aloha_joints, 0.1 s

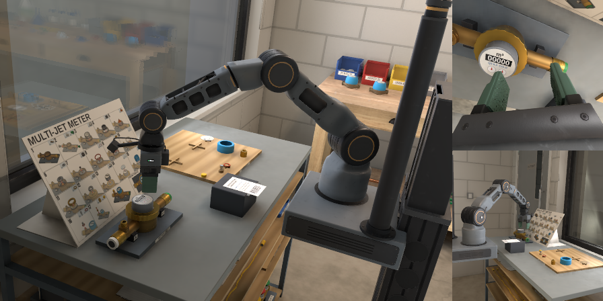R joints -32 47 74 -1 59 1, 539 297 128, 2 -1 -100, 53 -85 1, 62. Torso joints 523. Base. Camera -25 1240 694, 32 -87 -38, -92 -39 10
[-0.558, 0.819, 1.283, -0.016, 1.028, 0.013, 0.66, 0.523, 0.000, 0.000, 0.000]

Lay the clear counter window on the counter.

[-0.472, 0.763, 1.406, -0.043, 0.941, 0.013, 0.71, 0.523, 0.000, 0.000, 0.000]
